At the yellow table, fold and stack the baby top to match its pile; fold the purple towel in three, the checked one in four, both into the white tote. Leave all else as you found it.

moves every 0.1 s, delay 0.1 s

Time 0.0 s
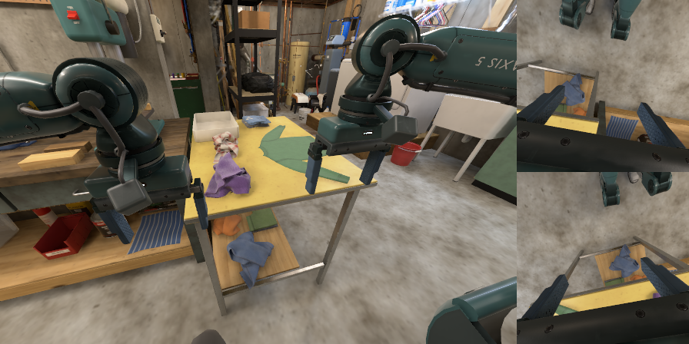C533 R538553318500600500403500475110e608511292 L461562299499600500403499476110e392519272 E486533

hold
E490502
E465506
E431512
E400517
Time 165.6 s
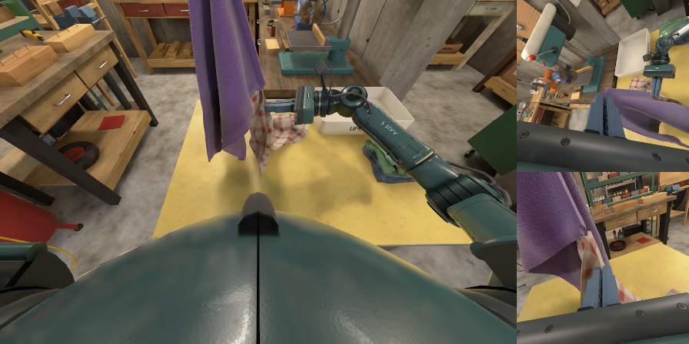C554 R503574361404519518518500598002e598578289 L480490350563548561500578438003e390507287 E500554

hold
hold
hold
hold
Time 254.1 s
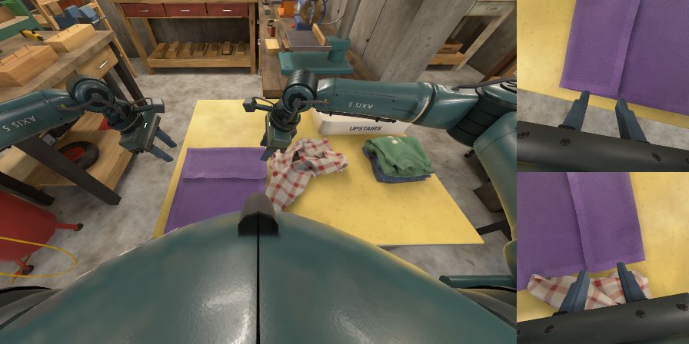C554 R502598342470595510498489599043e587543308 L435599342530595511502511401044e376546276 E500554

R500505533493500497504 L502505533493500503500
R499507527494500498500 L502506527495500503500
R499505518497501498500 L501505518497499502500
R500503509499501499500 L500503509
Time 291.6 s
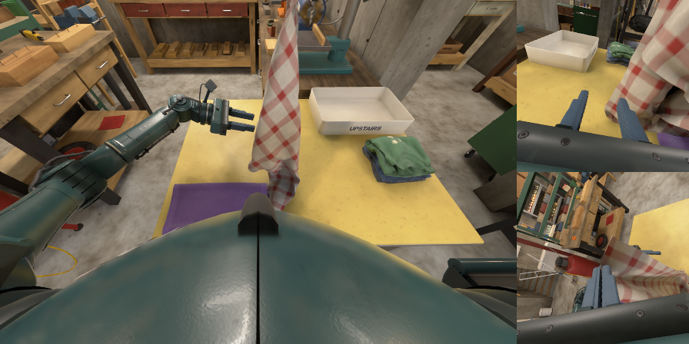C554 R510513340424547545564563544002e613525290 L496591365596528507506505400044e408575295 E500554

hold
L500499500500501499500
L499497500500503499500
L499494499500505500500
L499488498499510499500
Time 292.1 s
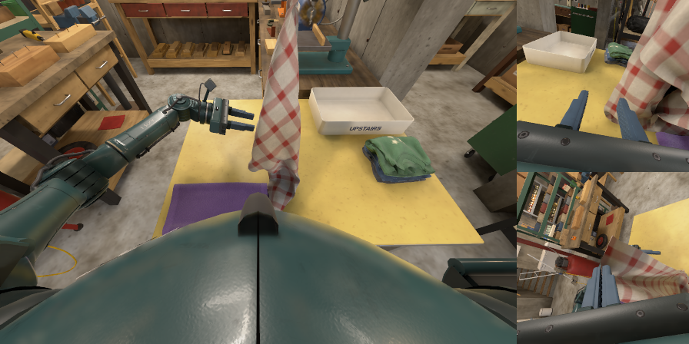C554 R510513340424547545564563544002e613525290 L496590365596527504503505400044e409575295 E500554

L498484497498514499500
L498482496498515498500
L498482496498515498500
L497481496498515498500
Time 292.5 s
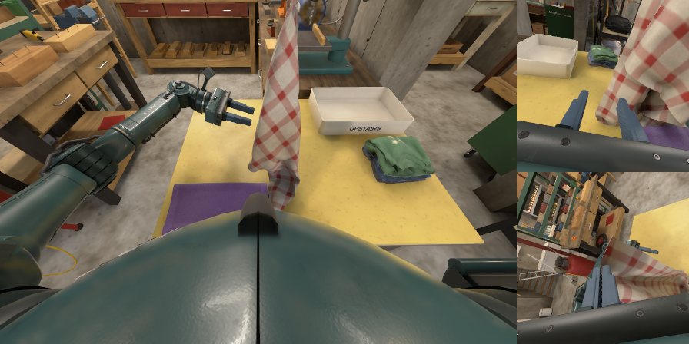C554 R510513340424547545565563544002e613525290 L495583363596525484483502402044e414570301 E500554

L497482496498515499500
L497482497498516499500
L498483497498515499500
L498486497499512499500
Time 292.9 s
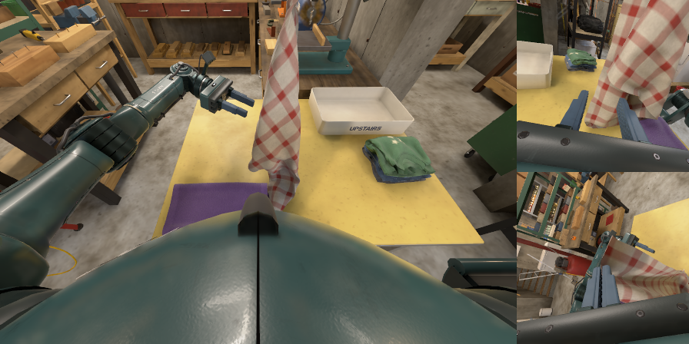C554 R510513340424547545565563544002e613525290 L494575362590522461460501408044e426561308 E500554

L498491498499507499500
L498496499499504500500
L499499499
L500500500500500500500
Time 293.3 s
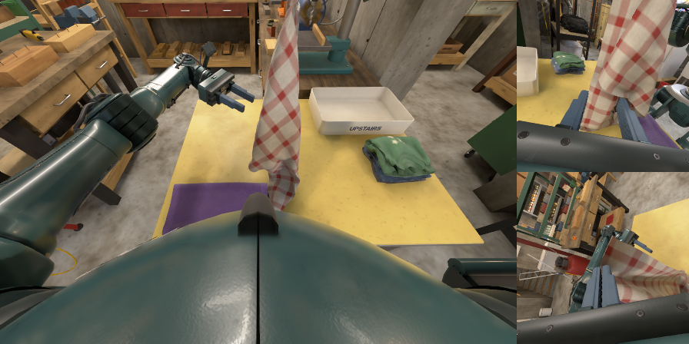C554 R510513340424547545565563544002e613525290 L493572361585521452451500413044e440552313 E500554

L499501500
hold
hold
hold
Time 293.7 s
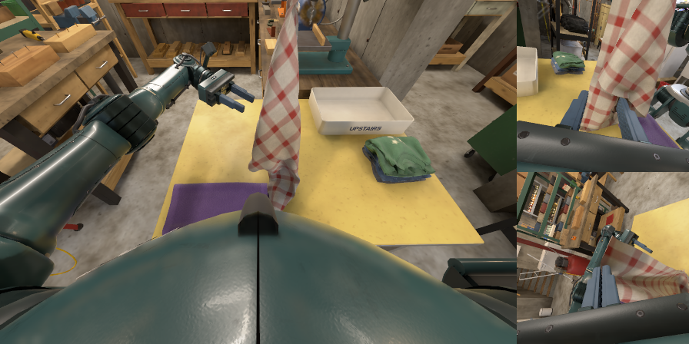C554 R510513340424547545564563544002e613525290 L493572361586521453452500413044e439552313 E500554

L505500497
L509501492500501499500
L514501487499502498500
L518501484499502498500
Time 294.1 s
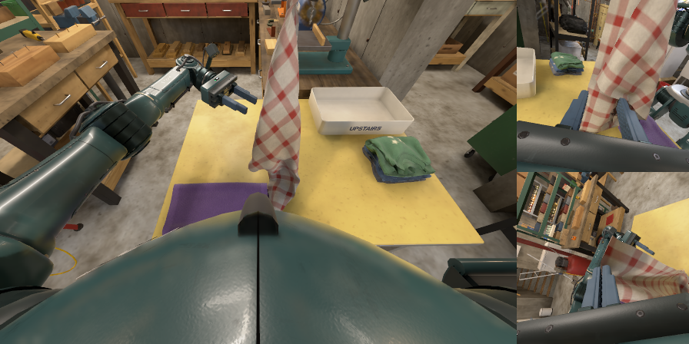C554 R510513340424547545564563544002e613525290 L497572358585519451450500413044e434557311 E500554

L520502483499502498500
L519502485
L518503488
L516504490
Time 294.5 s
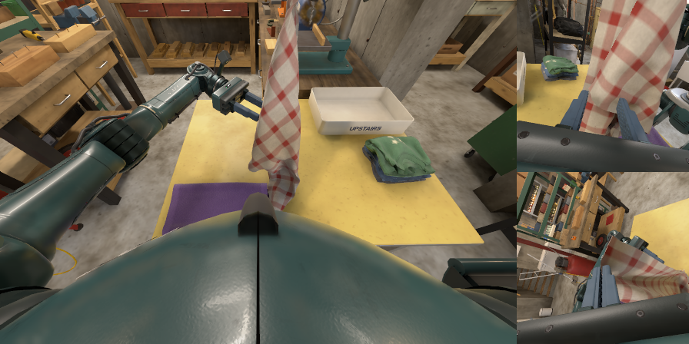C554 R510513340424547545564563544002e613525290 L504573352585517449449500414044e432562309 E500554

L512503493
L508502496
hold
hold
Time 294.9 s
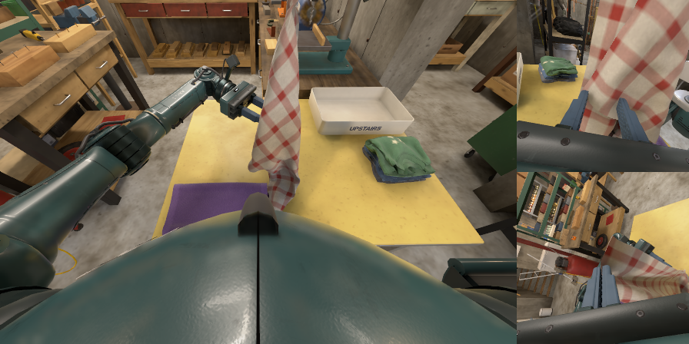C554 R510513340424547545564563544002e613525290 L509574349585517450449500414044e431565308 E500554

L500500500
hold
hold
hold
L501500499500500500491
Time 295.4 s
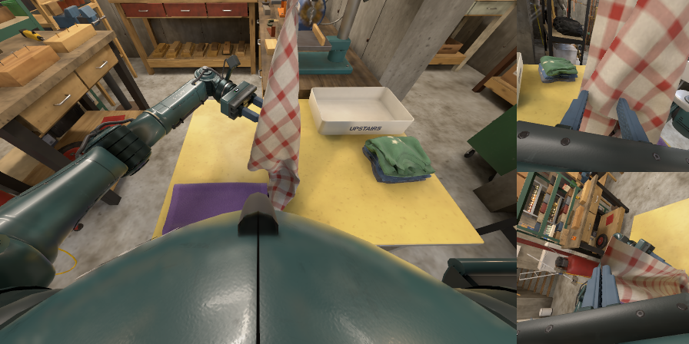C554 R510513340424547545564563544002e613525290 L509574349585517450449500414044e432565308 E500554

L501500499500500500483
L501500499
L501500499500500500490
L502501499
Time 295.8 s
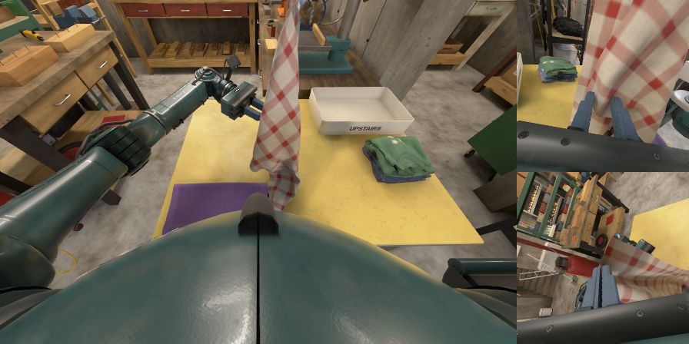C554 R510513340424547545564563544002e613525290 L510574349585517450449500414027e431565308 E500554

L502501500500500500490
L502501499500500500491
L502500499500500500495
L501500499500500500495
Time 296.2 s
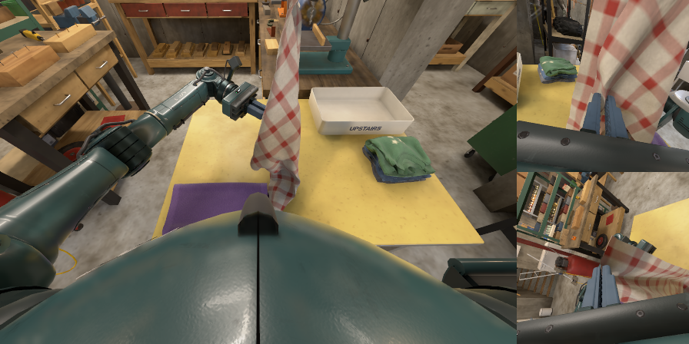C554 R510513340424547545564563544002e613525290 L510574349585517449449500414009e432566308 E500554

hold
hold
hold
hold
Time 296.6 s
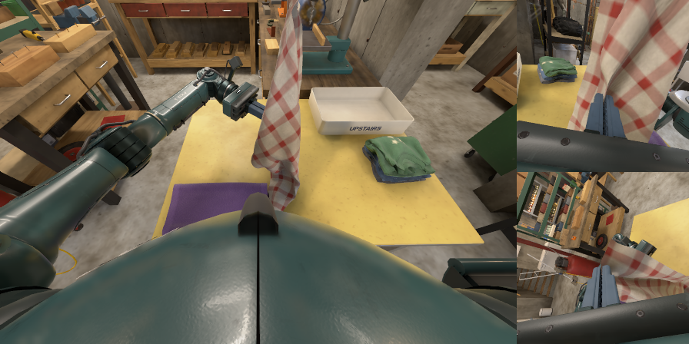C554 R510513340424547545564563544002e613525290 L511574348584517449449500414003e432566308 E500554

hold
hold
hold
hold
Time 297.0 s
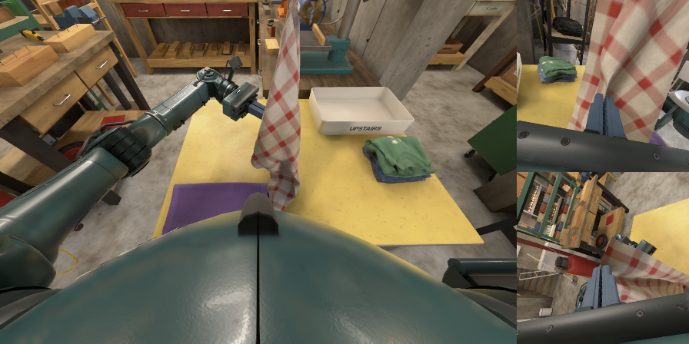C554 R510513340424547545564563544002e613525290 L511574348585517449449500414003e432566308 E500554

hold
hold
hold
hold
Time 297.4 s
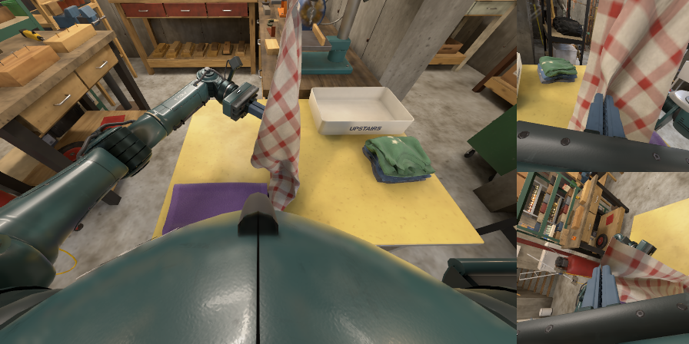C554 R510513340424547545564563544002e613525290 L511574348585517449449500414003e432566308 E500554

hold
hold
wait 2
L494496497499498501500
L486492493497494502500
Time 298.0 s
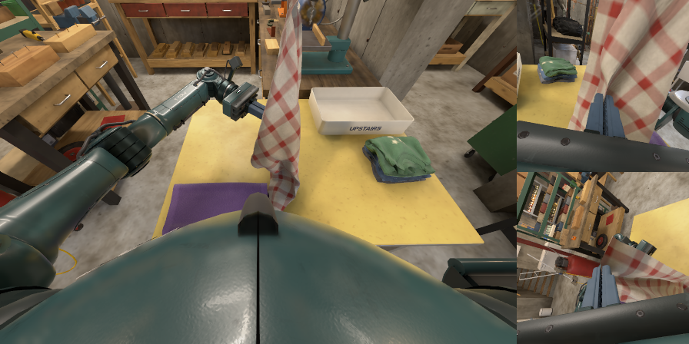C554 R510513340424547545564563544002e612525290 L510574348585518450449500414003e429566307 E500554

L476486488496490504500e451505484
L470481484494487506500e442500479
L469479482493486506500
L473480482494486506500
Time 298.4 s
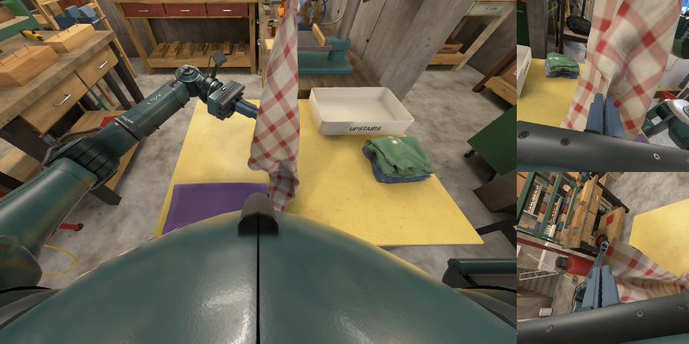C554 R510513340424547545564563544002e613525290 L501569344590520461462492408003e412568301 E500554

L478481482493486505500
L483482482492487504500
L485483483491487504500
L485483483491486504500
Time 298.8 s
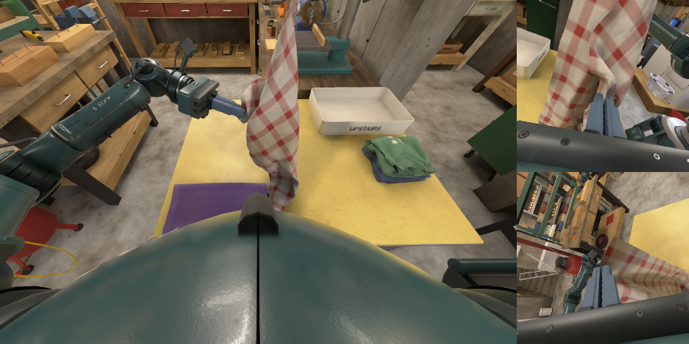C554 R510513340424547545564563544002e613525290 L491561336594525478483479404003e393564290 E500554

L486484484491486504500
L487484484491487504500
L488485485491487503500
L489485485491486503500
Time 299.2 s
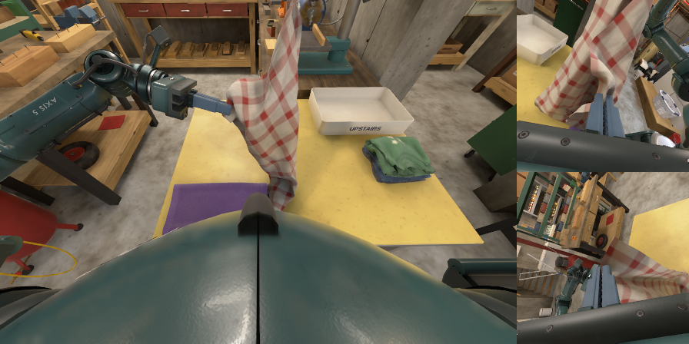C554 R510513340424547545564563544002e613525290 L485554329596529495505466406003e381557279 E500554

L490486484491486503500
L492487485491487504500
L493488486491487504500
L494489486491487504500
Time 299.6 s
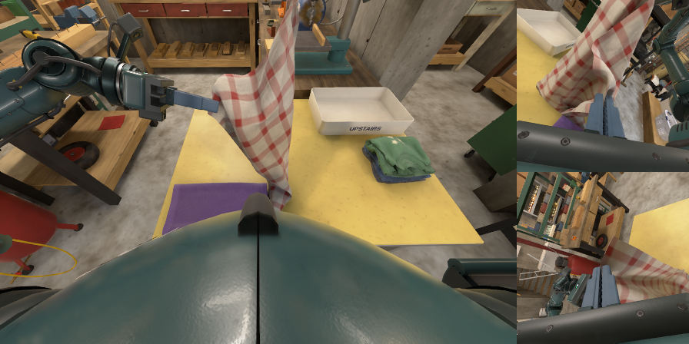C554 R510513340424547545564563544002e613525290 L480547321593536513529453416003e372546267 E500554

L497492489493490503500
L499494493496493501500
L499497497498496500500
L500500499499499500500
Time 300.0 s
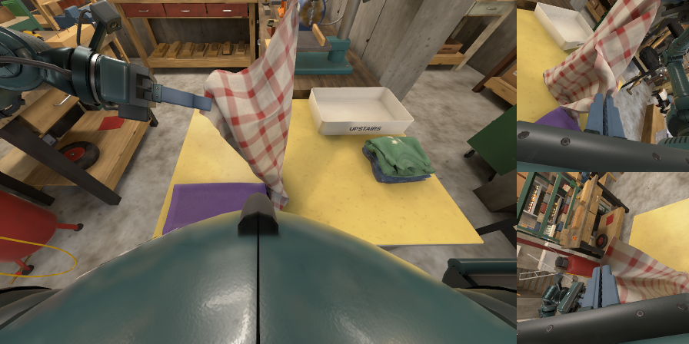C554 R510513340424547545564563544002e613525290 L479544317589540522542448425003e370542264 E500554

hold
hold
hold
hold
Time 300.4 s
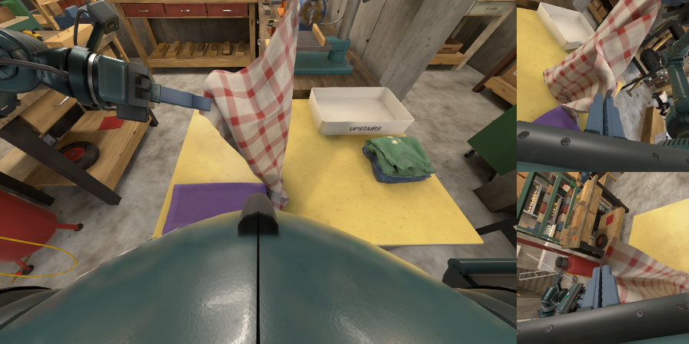C554 R510513340424547545564563544002e613525290 L479544317589540522542447426003e370542263 E500554

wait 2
R502500501 L501500501 B499500501
R503500502500501500500 L502500502 B498500503
R505500502 L504500504500501501500 B497500505
R507500503500502500500 L506500506500502501500 B496501508
R510500505500502500500 L508500508500502500500 B494501511
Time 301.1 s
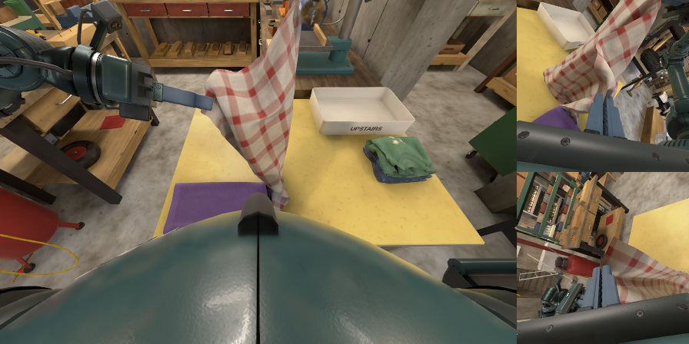C554 R511513341424547546565563543002e613525290 L480544318589541522542448426003e371542265 E500554

R511500506500502500500 L509500509500502499500 B493501513
R514499507500503500500 L511500509500503500500 B491501514
R516500507500504500500 L512500511500503500500 B490501516
R516500507500504500500 L514500512500503500500e513501521 B489502518
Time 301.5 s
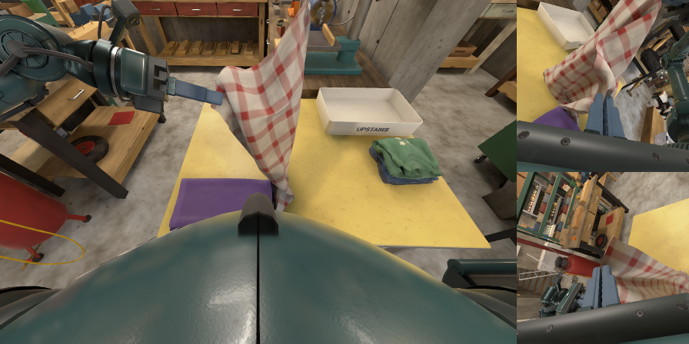C554 R516513344426547549567563540002e615526288 L484544322590541518539448424003e374544272 E500554

R518500508500504500500 L515500513500504500500e513500521 B489502520
R520500509500504500500 L516500513500504500500 B488502521
R521500509500504500500 L518500514500504500500 B487501522
R522500508500504500500 L519500514500504500500 B487501522
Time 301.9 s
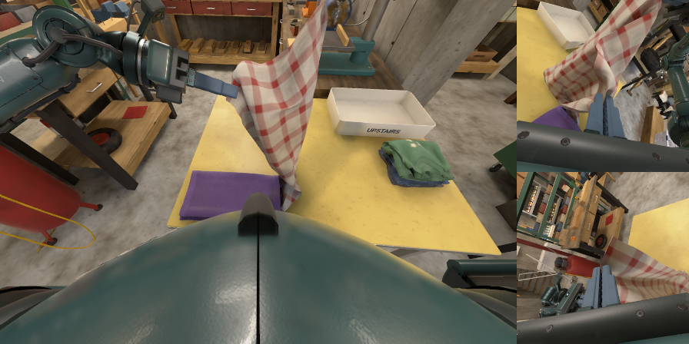C554 R524513347429547553569563536002e618527284 L491544327590541513535447422003e380545282 E500554

R522500507500505500500 L519500514500504500500 B487502523
R523500508500505500500 L519500514500505500500 B486502523
R522500508500505500500 L518500513500505500500 B486502523
R523500507500505500500 L520500513501504500500 B487502523
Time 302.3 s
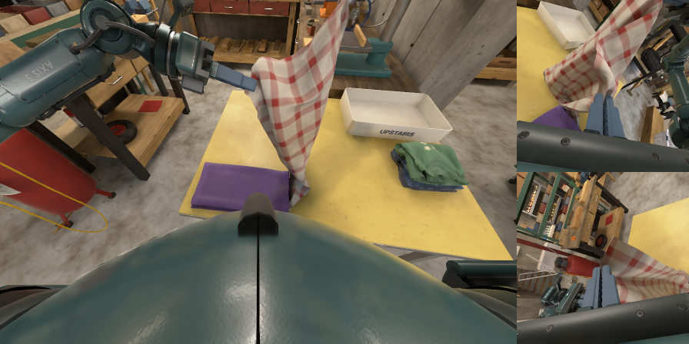C554 R534513351433547558571563531002e621528280 L499544333591541506529447420003e388546291 E500554

R522500506500504500500 L519500512501504500500 B488502522
R521501506500504500500 L518501512500504500500 B487502522
R520500505500504500500 L518500511500503500500 B488501521
R519499504501504500500 L517499509500503500500 B489501519
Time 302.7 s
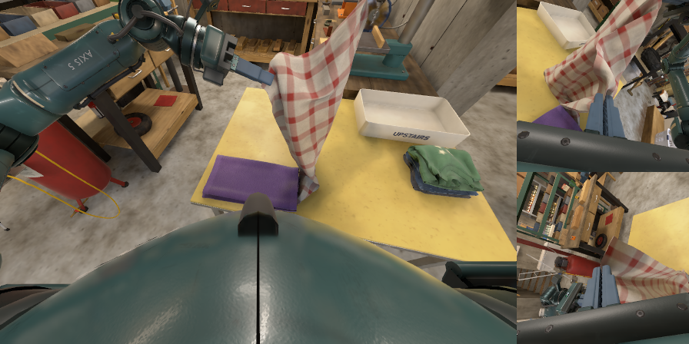C554 R543513354437547562573563526002e624529276 L507544339591541500523448418003e398547299 E500554

R518500504500503500500 L516500509500503500500 B490501517
R516501504500503500500 L514501508500503500500 B491502516
R513500503500503500500 L512500506500503500500 B492502514
R511500503500503500500 L510500506 B493501511
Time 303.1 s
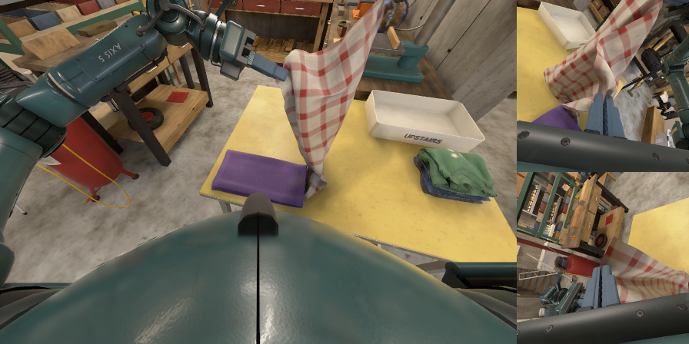C554 R551513356441547565574563523002e625530273 L514544343591541495519448417003e406547304 E500554

R509500502 L509500505500501500500 B494500509
R507500501500501500500 L507500503500501500500 B496500507
R505500501 L504500502500501500500 B497501505
hold
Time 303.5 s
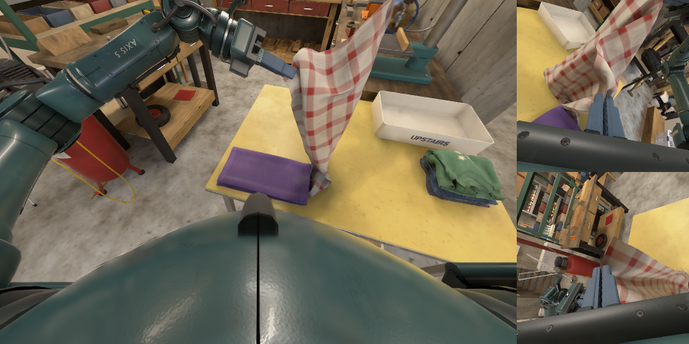C554 R556513357443547567575563520002e626530272 L518544345591541493517448416003e410547307 E500554

hold
hold
hold
hold
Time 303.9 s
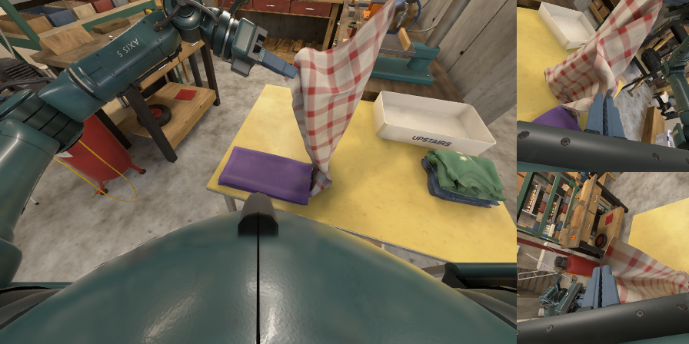C554 R556513357443547567575563520002e626530271 L519544345591541493517448416003e411547307 E500554

hold
hold
hold
hold
R501500501 L500497495499499500500
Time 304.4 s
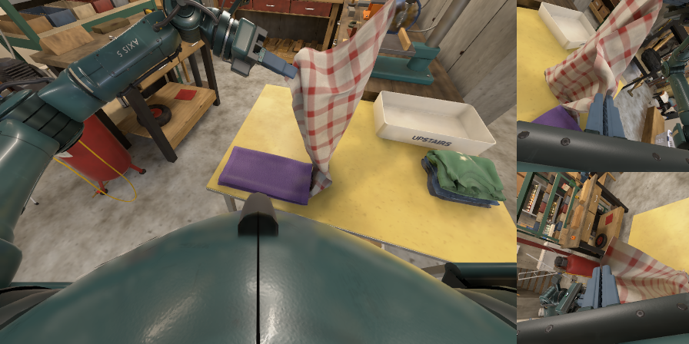C554 R556513357443547567575563520002e626530271 L519544345591541493517448416003e411547307 E500554

R502500502 L501494489497497500500
R504500504499500501500 L502490481494496501500
R505500505498500501500 L504486475492494501500
R505500506498500501500 L506485473492494501500
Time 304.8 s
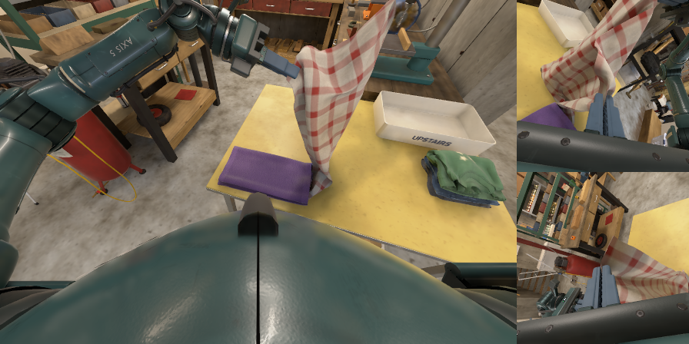C554 R557513358443547567575563520002e626531272 L519542340591541494520444420003e408545306 E500554

R505500506498500501500 L507485473492494501500
R506500506498500501500 L508486474492494501500
R506500505499500501500 L509487475492494502500
R506500506498500502500 L511487475491494501500
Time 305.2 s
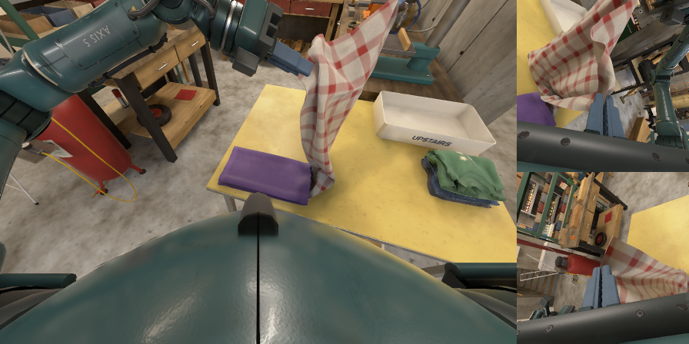C554 R559513360442548565574565518002e626530273 L522536328591542498528435429003e405538305 E500554

R506500506 L512488475491494501500
R505501506498500501500 L513489476492494501500
R505501505497500502500 L515490477494494501500
R505501505497500502500 L517490477494494501500
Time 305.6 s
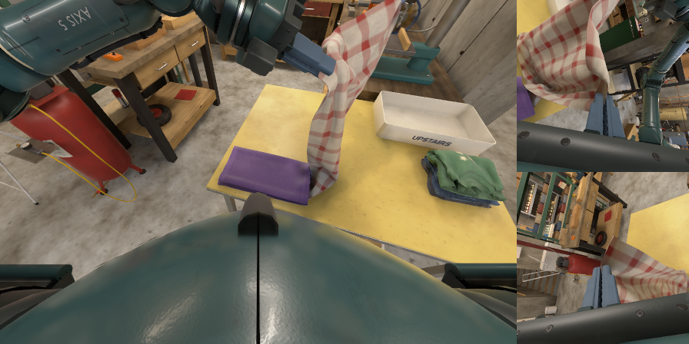C554 R562513363441549564573567516002e625531275 L527531318590544501536428441003e406529305 E500554

R506501506498501502500 L519490477493494501500
R506501506498501502500 L520491478493493501500
R505501505498500502500 L520491480494494501500
R504501504498500502500 L516494484495495500500e515476498
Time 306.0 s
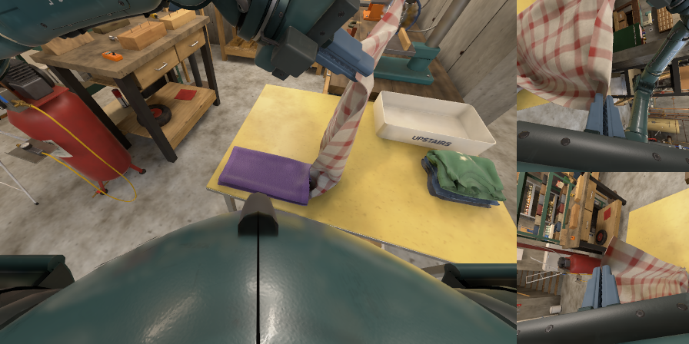C554 R564514365440550563571569513002e624531276 L535527308589546506543424452003e412517305 E500554

R503500503 L511496489496497500500
R501500502499500500500 L505498495
hold
L500500500
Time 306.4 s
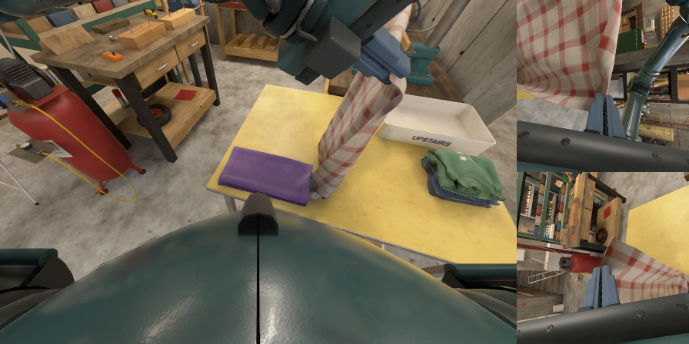C554 R565514367439550561570571512002e623530277 L541525303588547508545421458003e417510305 E500554

hold
hold
L500500500500499500500
hold
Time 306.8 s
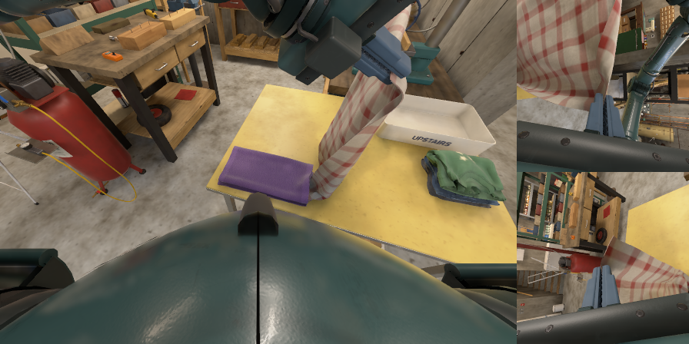C554 R565514367439550561570571512002e623530277 L541525303588547508545421458003e417510305 E500554

hold
hold
hold
hold
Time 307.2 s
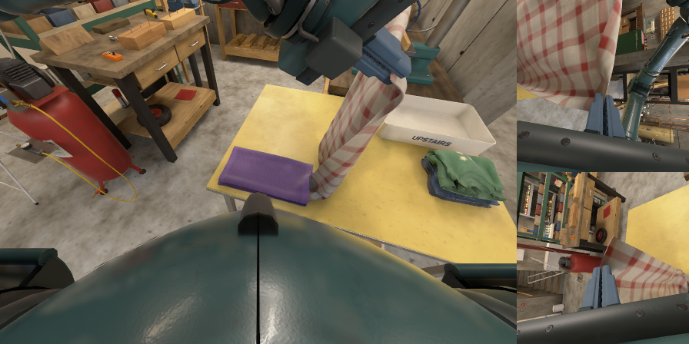C554 R565514367439550561570571512002e623530277 L541525303588547508546421458003e417509305 E500554

hold
hold
hold
hold
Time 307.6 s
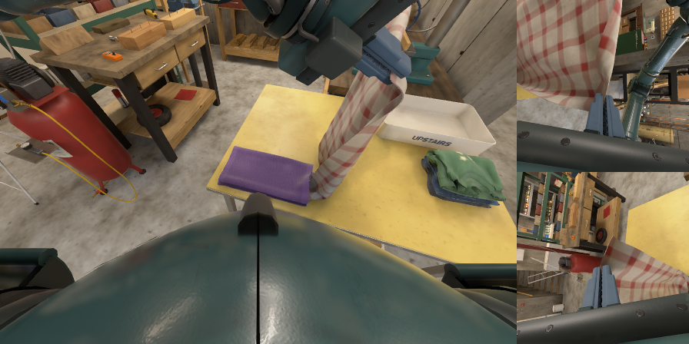C554 R565514367439550561570571512002e623530277 L541525303588547508546421458003e417509305 E500554

hold
hold
hold
hold
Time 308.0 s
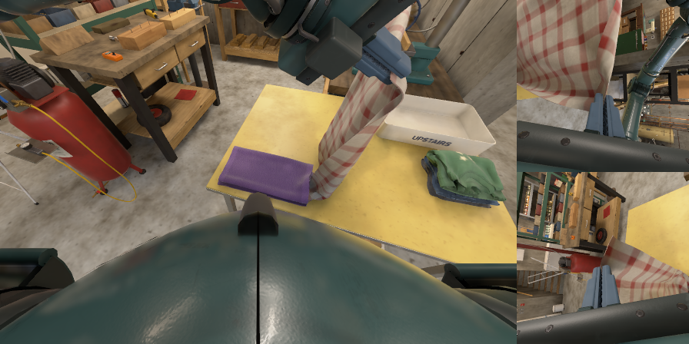C554 R565514367439550561570571511002e623530277 L541525303588547508546421458003e417509305 E500554

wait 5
R500496499501500501500 L500497499500500499500
R500490499502500502500 L501492499499500498500
R501484499502500502500 L502487498499500497500
R501479498503500503500 L503483497499500496500
R501477498503500504500 L503481496499499495500
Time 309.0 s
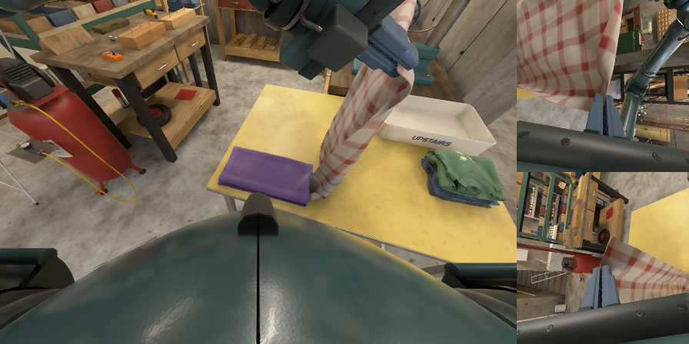C554 R565509366438547562568572513002e623529277 L541521302590544508543419459003e418508305 E500554

R502477498503500504500 L503481496499499495500
R501482499503500503500 L502485497499500496500
R501489500 L502491499499500497500
R500494500501500501500 L501496500
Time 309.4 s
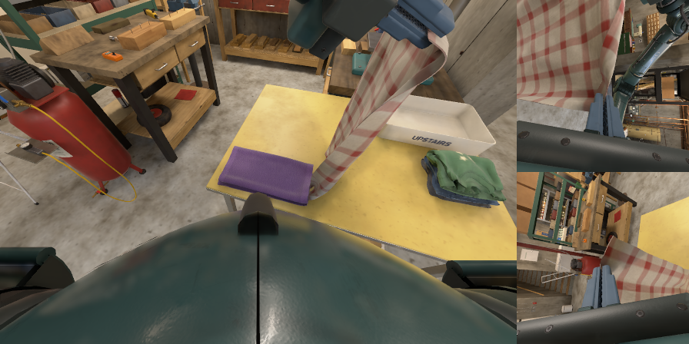C554 R566501365435542564565575516002e623528278 L542514301592539508538417461003e418507304 E500554

R500498500
hold
hold
hold
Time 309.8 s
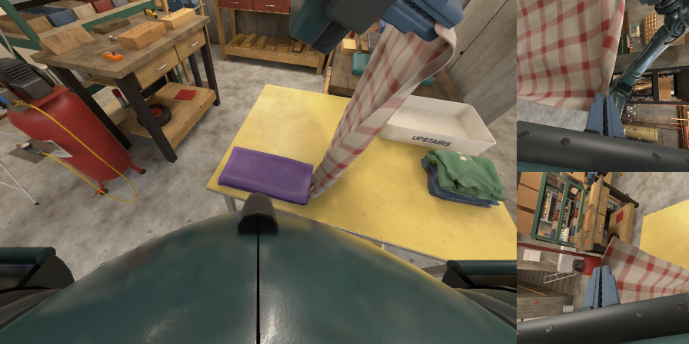C554 R566499365435541564564575517002e623528278 L543513301592537508537416461003e418507304 E500554

hold
hold
hold
hold
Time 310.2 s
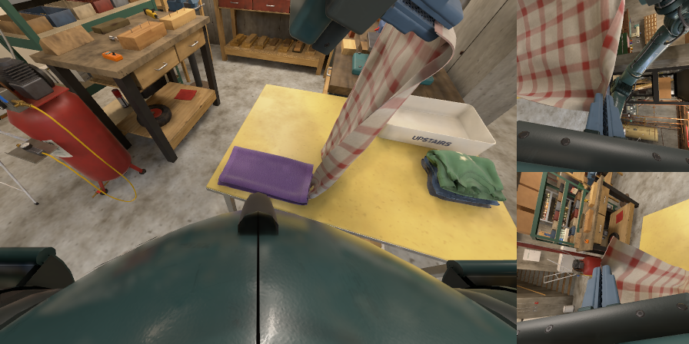C554 R566499365435541564564575517002e623528278 L543513301592537508537416461003e418507304 E500554

hold
hold
hold
hold
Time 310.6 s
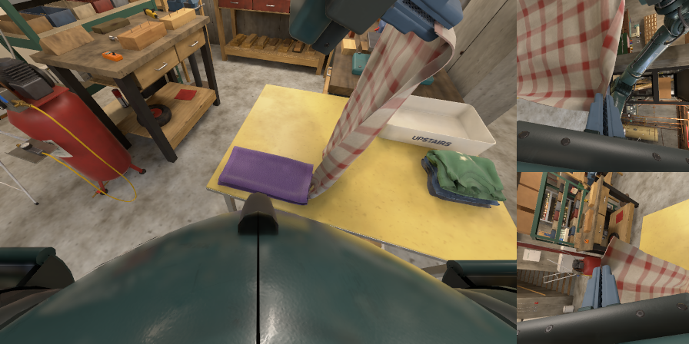C554 R566499365435541564564575517002e623528278 L543513301592537508537416461003e418507304 E500554

hold
hold
hold
hold
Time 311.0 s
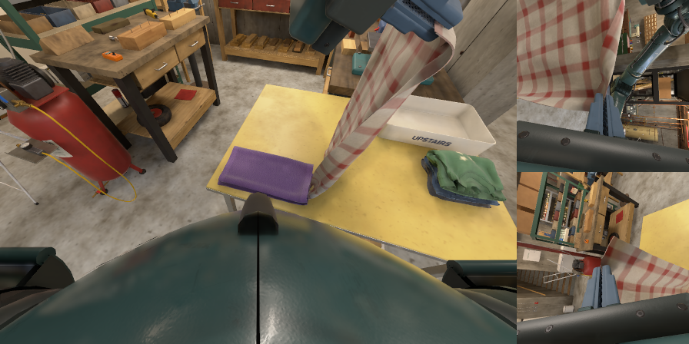C554 R566499365435541564564575517002e623528278 L543513301592537508537416461003e418507304 E500554

hold
hold
hold
hold
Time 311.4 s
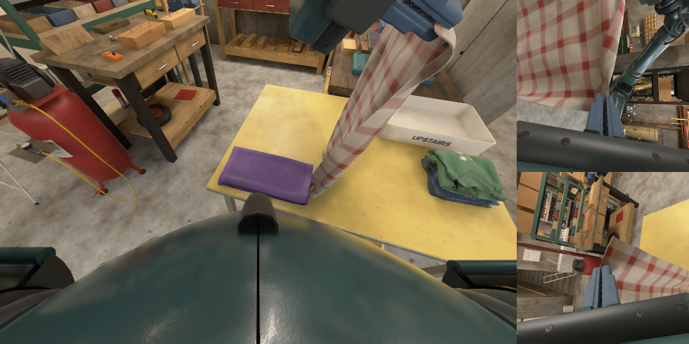C554 R566499365435541564564575517002e623528278 L543513301592537508537416461003e418507304 E500554

hold
hold
R499499497 L500498496
R499497493 L500497492
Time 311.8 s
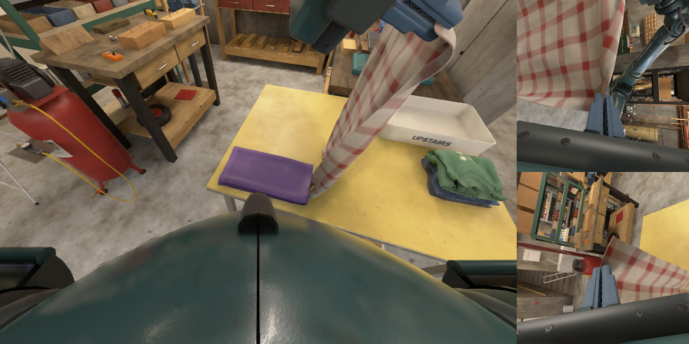C554 R566499365435541564564575517002e623528278 L543513301592537508537416461003e418507304 E500554

R499495487 L500495486
R498494483 L500494481
R497493481 L500493479
R497494482 L500493480
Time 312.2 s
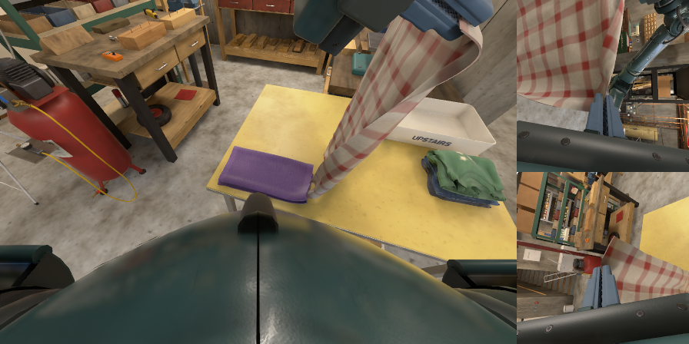C554 R565497359435541564564575517002e624528275 L543511294592537508537416461003e418504303 E500554

R498496486 L500495485
R499497491 L500496490
R499498496 Le499494496
hold
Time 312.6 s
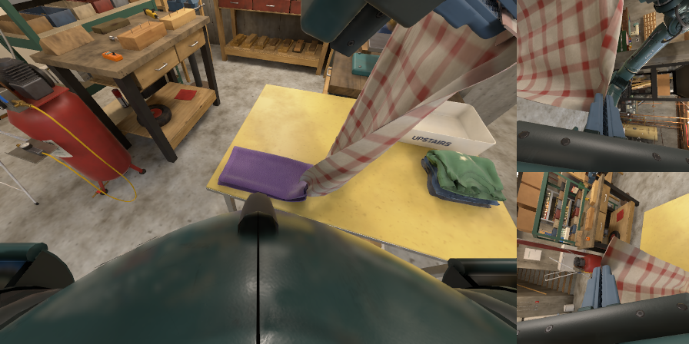C554 R564496354435541564564575517002e626527272 L543509288592537508538416461003e419500301 E500554

R500500500
hold
hold
hold
